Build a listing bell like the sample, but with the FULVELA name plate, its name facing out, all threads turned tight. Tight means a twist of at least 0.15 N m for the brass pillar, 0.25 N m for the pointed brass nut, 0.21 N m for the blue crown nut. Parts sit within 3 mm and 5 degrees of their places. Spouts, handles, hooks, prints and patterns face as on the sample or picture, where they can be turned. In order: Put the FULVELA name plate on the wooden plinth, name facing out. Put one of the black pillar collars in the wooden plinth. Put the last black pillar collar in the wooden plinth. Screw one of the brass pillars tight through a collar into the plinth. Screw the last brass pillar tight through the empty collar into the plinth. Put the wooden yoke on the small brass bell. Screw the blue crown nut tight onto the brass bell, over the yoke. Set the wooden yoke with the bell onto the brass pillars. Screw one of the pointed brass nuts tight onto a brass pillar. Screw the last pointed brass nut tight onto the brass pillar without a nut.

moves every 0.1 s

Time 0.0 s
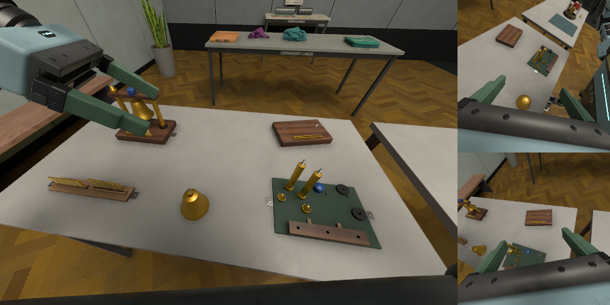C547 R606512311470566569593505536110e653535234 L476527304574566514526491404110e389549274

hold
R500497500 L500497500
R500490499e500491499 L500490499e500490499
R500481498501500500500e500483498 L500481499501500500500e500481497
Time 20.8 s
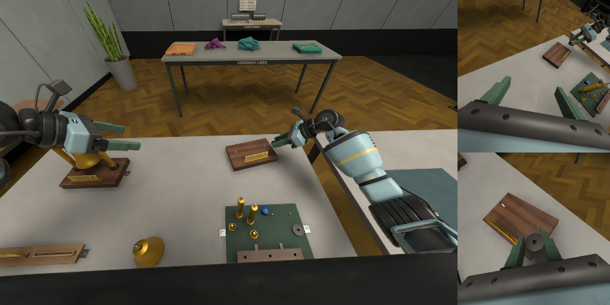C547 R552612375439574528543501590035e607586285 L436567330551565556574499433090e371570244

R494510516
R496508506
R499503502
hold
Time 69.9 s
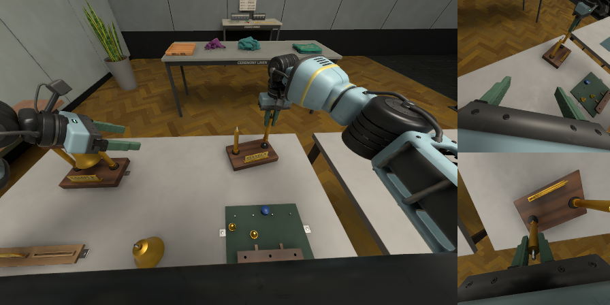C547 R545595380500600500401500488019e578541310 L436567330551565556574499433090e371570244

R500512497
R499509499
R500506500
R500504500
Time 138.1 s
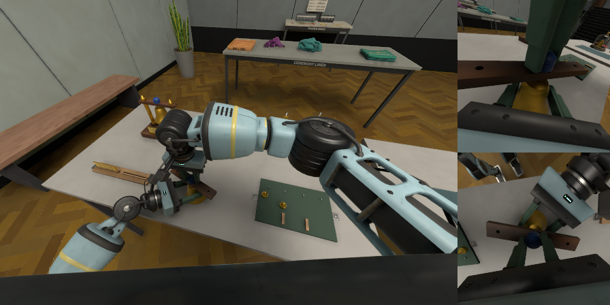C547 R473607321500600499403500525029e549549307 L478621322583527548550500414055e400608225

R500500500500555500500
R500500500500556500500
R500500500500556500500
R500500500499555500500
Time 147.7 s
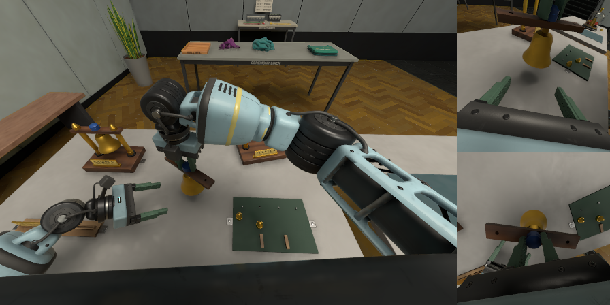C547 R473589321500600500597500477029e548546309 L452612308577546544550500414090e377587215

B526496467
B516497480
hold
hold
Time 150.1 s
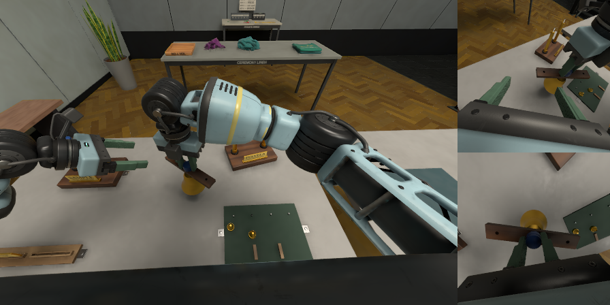C547 R475589321500600500598499479029e549546308 L439576325557562554570499428090e369571235

R529493518500487500500 L491470514498494503500
R540491525500482500500e537486506 L495481508499497502500
R549489530500479500500e543483505 L498491504
R553488533500478500500e543487503
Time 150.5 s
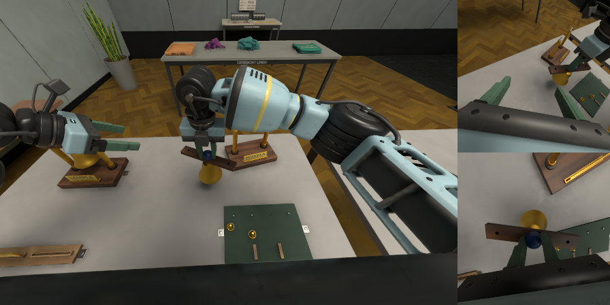C547 R491586332500600500600500504029e564542310 L436567330552565556574500432090e370568243

R554488533500477500500
R554488534500476500500
R553487535500476500500
R552489536500477500500
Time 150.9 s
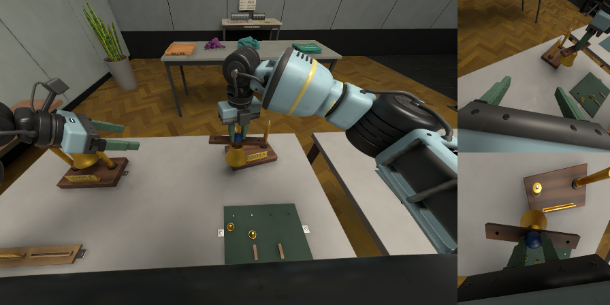C547 R511582346500600499594500534029e580538310 L436566330552565556574500432090e370568242

R546491537501479500500
R537494537501482500500
R521498531500488499500
R507501523500494499500
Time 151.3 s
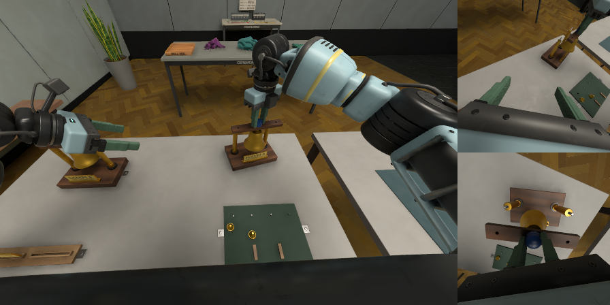C547 R530579363500600499580500560029e583536310 L436566330552565556574500432090e370568242

R499501512
R499499504501499500500
hold
R500499499
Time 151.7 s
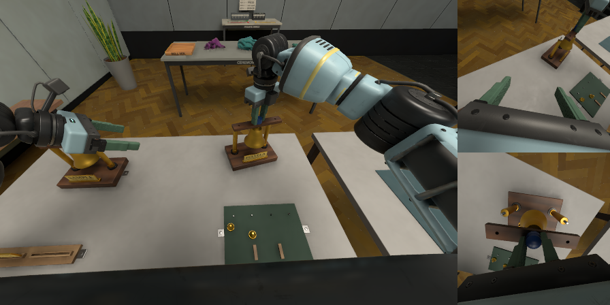C547 R530580367501600500578499562029e581535310 L436566330552565556574500432090e370568243

hold
L500500500500499500500
hold
hold
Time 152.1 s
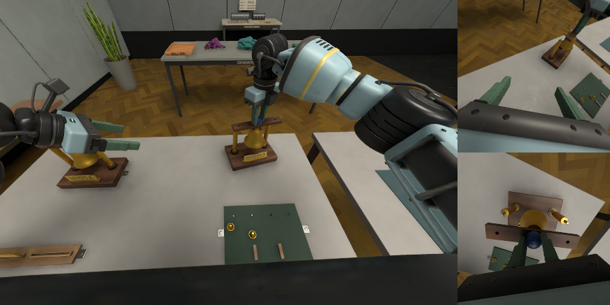C547 R530580367501600500578499562029e581535310 L436566330551565556574500433090e370568243

R498499505
R496500511
R494500515500499500500
R494501516
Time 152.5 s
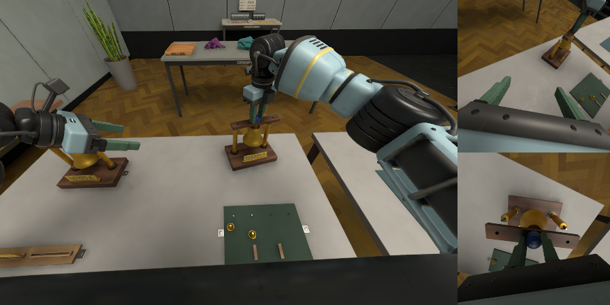C547 R528580371501600500578500563029e575535310 L436566330551565556574500433090e370568243

R496503512
R498504507
R500502503
hold
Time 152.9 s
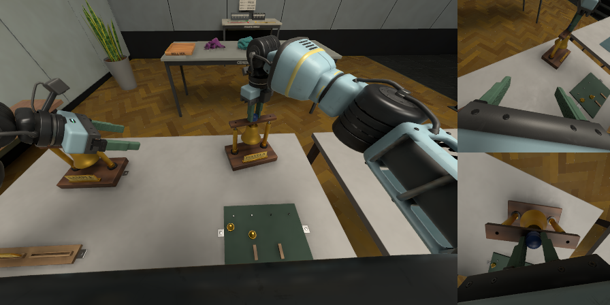C547 R527582374501600500578500563029e570535311 L436566330551565556574500433090e370568243

hold
hold
R499501500
R499503500
R500504500
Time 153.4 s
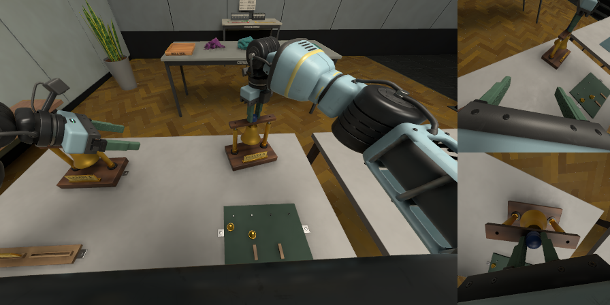C547 R527583374501600500578500563029e569535311 L436566330551565556574500433090e370568243

R501503500
R501505499
R500499500
hold
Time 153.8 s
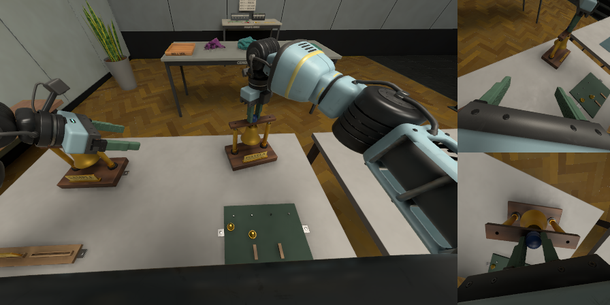C547 R527583375501600500578499563029e570535311 L436566330551565556574500433090e370568243

hold
hold
hold
hold
R500494499
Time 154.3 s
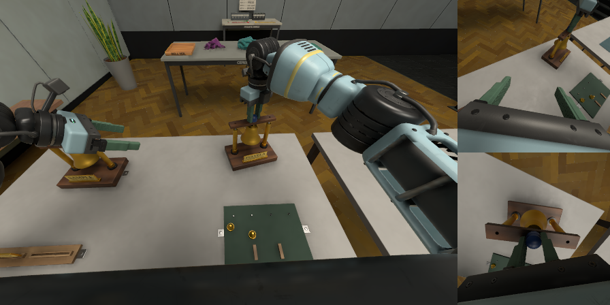C547 R527583374501600500578500563029e569535311 L436566330551565556574500433090e370568243

R501490497
R503489491
R505493484
R506496482
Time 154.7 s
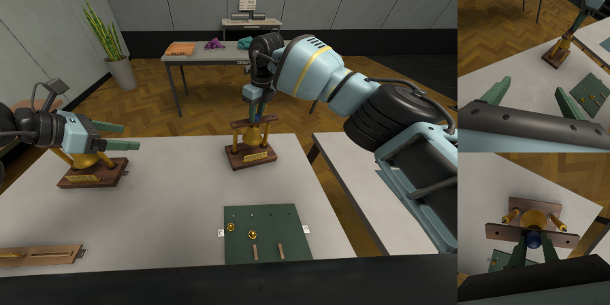C547 R529580370501600500578499563029e575535310 L436566330551565556574500433090e370568243

R505497485
R502498492
R500499497
hold
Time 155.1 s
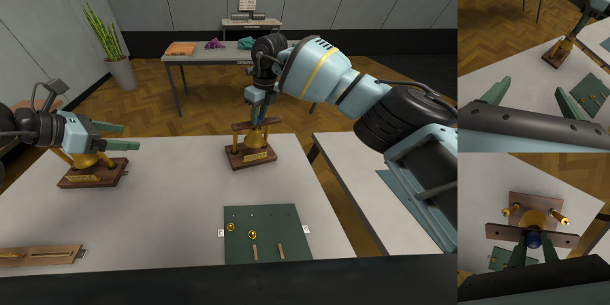C547 R530579367501600500578500563029e580535310 L436566330551565556574500433090e370568242

hold
hold
R498499505
R497500511
R495501515
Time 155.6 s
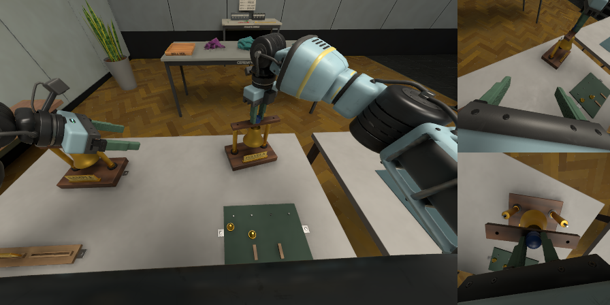C547 R529580369501600500578500563029e577535310 L436566330551565556574500433090e370568243

R495502516500500501500
R497504512
R499505506
R499503502
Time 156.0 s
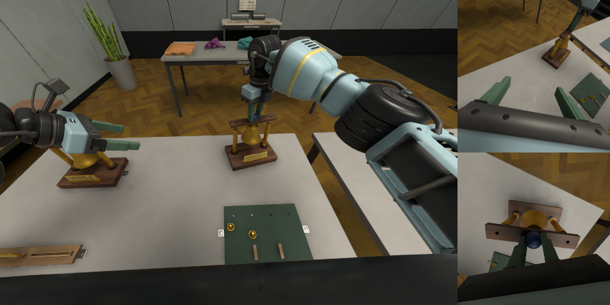C547 R527582374500600500578500563029e571535311 L436566330551565556574500433090e370568243

hold
hold
hold
R500499500
R500501500
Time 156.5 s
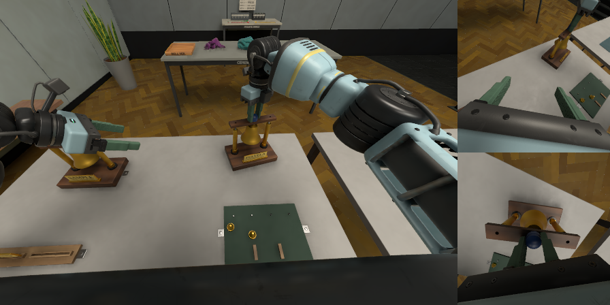C547 R527582374500600500578500563029e570535311 L436566330551565556574500433090e370568243

R500503500
R500504500
R500505499
R500505499
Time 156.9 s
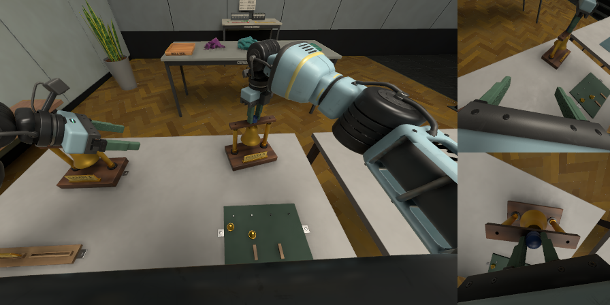C547 R527584374500600500578500563029e570536311 L436566330551565556574500433090e370568242

R500504500
R500503500
R500503500
R500504500
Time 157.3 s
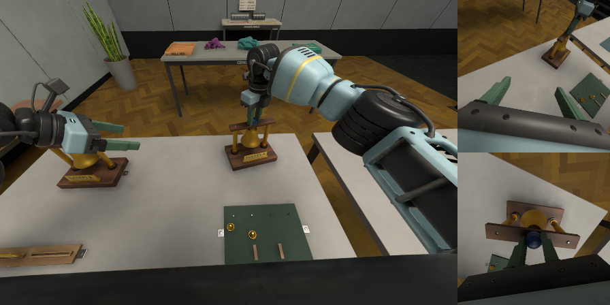C547 R527587374500600500578500563029e571537311 L436566330551565556574500433090e370568243

R500504500
R500504500
R500505500
R500499500500500500500
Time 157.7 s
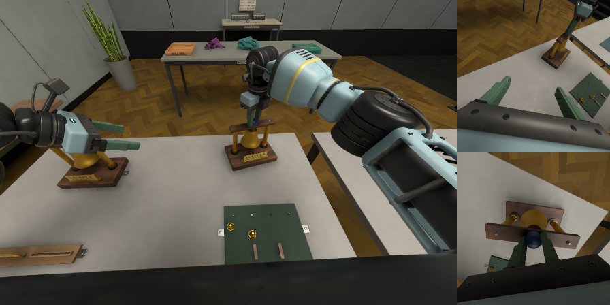C547 R527588375500600500578500563029e570538311 L436566330551565556574500433090e370568243

hold
hold
hold
hold
hold
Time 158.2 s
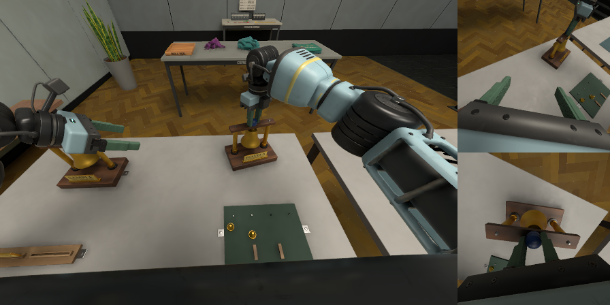C547 R527588374500600500578500563029e571538311 L436566330551565556574500433090e370568243

R500500500500500500512
R500500499
hold
R500500500499500500500
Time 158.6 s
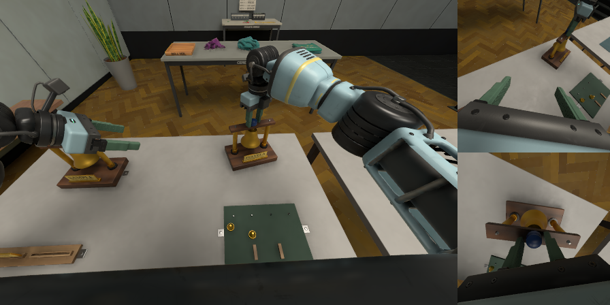C547 R527588374500600500578500563041e571538311 L436566330551565556574500433090e370568243

hold
R500494500
R500486499
R497479491500495500500
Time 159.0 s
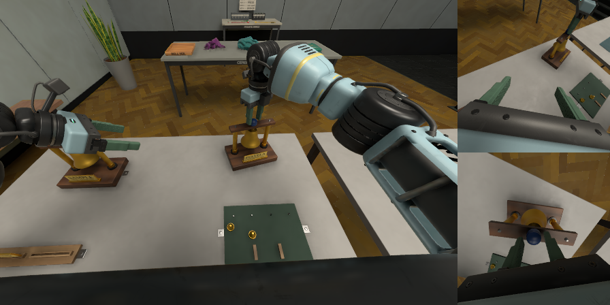C547 R527584374500600499577500564041e570536311 L436566330551565556574500433090e370568243

R494478480500488500500
R491490468500481500500
R489506458500476500500
R488517453500473500500
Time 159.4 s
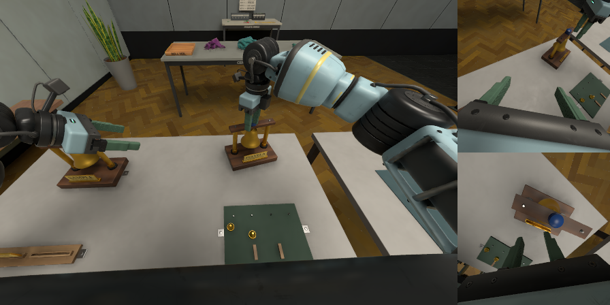C547 R523582359500600500554500584041e580536310 L436566330551565556574500433090e370568243

R487522450500472500500
R486525448499471500500
R486526447499470500500
R485526448499470500500
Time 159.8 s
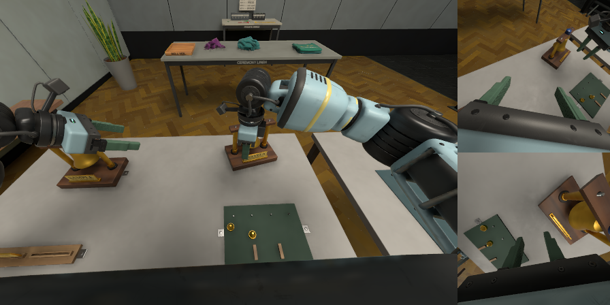C547 R518592336500600500512500599041e589543308 L436566330551565556574500433090e370568243

R485526448499470500500
R486526447499470500500
R486525448499470500500
R486525449499471500500
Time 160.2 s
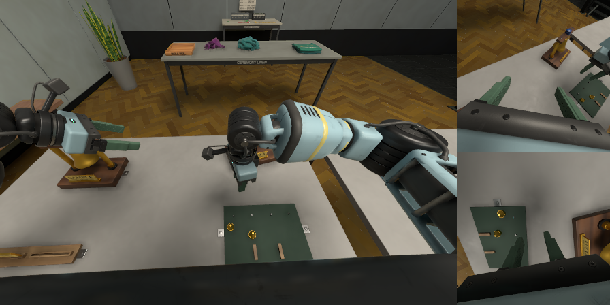C547 R512603313500600500467500595041e589550308 L436566330551565556574500433090e370568243

R486526449500471500500
R487526453500473500500
R489525460499477500500
R492523471499483500500
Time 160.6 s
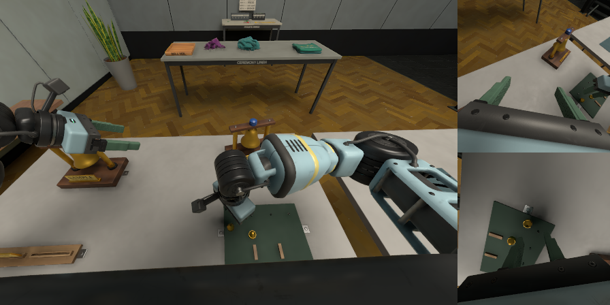C547 R507614293500600499435501576041e584557307 L436566330551565556574500433090e370568243

R496519484500491500500
R498512492500496500500
R499505497
hold
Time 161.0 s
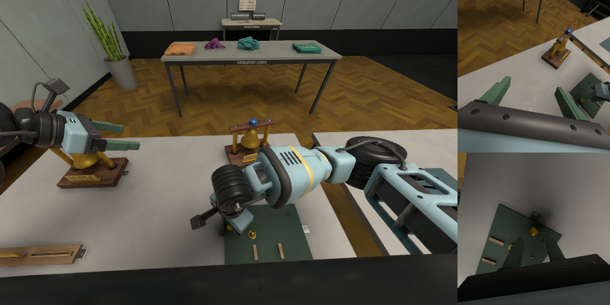C547 R506618290500600500430501571041e582561307 L436566330551565556574500433090e370568243

hold
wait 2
R501506500
R501513500
R501517500
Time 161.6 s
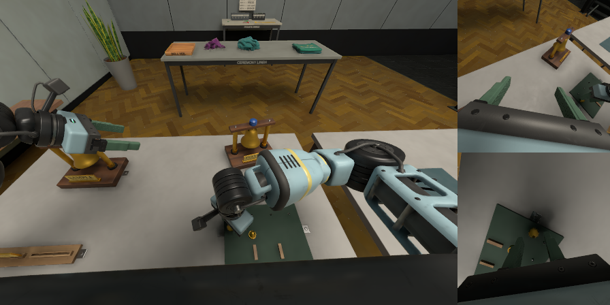C547 R507622290500600499430501572041e582562306 L436566330551565556574500433090e370568243

R501517501
R501516500
R500514500
R500508500
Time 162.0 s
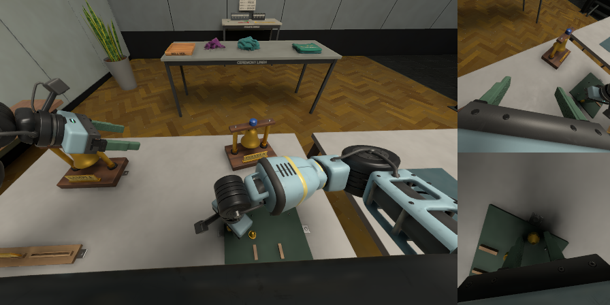C547 R507628290500600499430501572041e582566305 L436566330551565556574500433090e370568243

hold
hold
R500500500500500500477
hold
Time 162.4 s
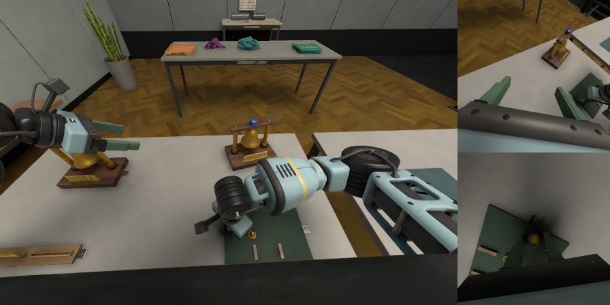C547 R507628290500600499430501572031e582566305 L436566330551565556574500433090e370568243

hold
hold
hold
hold
R500491500
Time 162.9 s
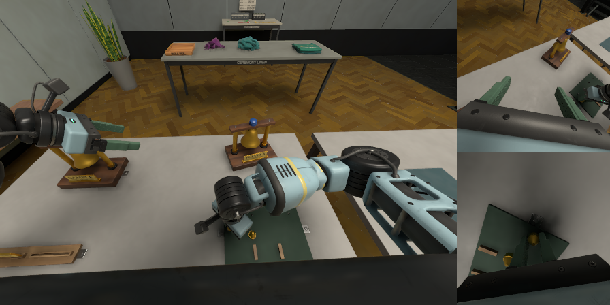C547 R507628290500600499430501572022e582566305 L436566330551565556574500433090e370568243

R500480502499499500500
R500469513499495500500
R501462525500490500500
R502461538500484500500
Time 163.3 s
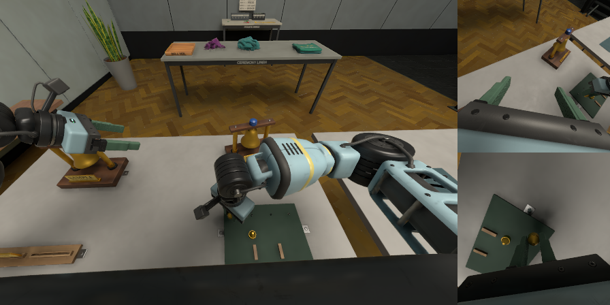C547 R507614298500600499423501564022e583558307 L436566330551565556574500433090e370568243

R503464548500480500500
R503467554500478500500
R503470555501477500500
R502471556501477500500
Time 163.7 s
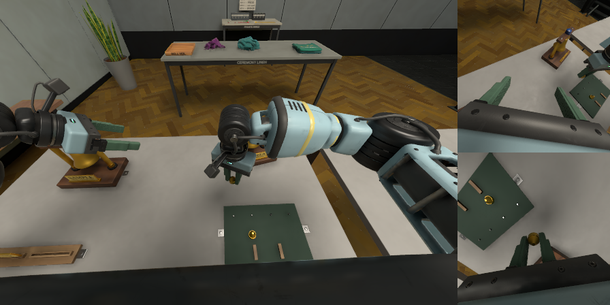C547 R508600321500600499406501535022e584547309 L436566330551565556574500433090e370568243

R502471556501477500500
R502472556501477500500
R503472555501477500500
R503472555501477500500
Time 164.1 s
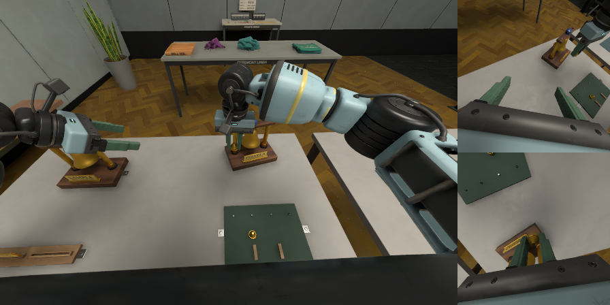C547 R509588346500600499400500501022e578539310 L436566330551565556574500433090e370568243

R503473553501477500500
R502478547501480500500
R502483541501483500500
R502488533501486499500
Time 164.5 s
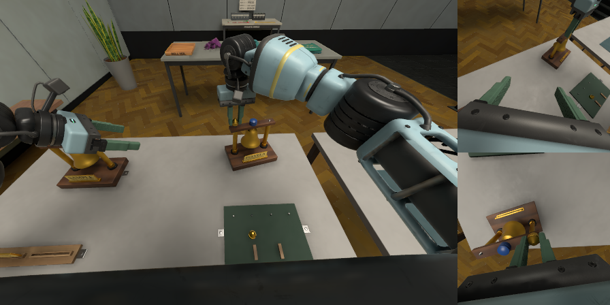C547 R509579366500600499404499473022e564532310 L436566330551565556574500433090e370568243

R501494524501489499500
R500500515501493500500
R500501507
hold
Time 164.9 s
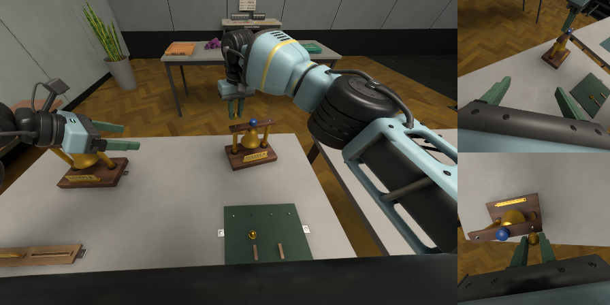C547 R509578371500600500406500465022e555531309 L436566330551565556574500433090e370568243

R500500500
hold
hold
R501508497500500499500
R502516495
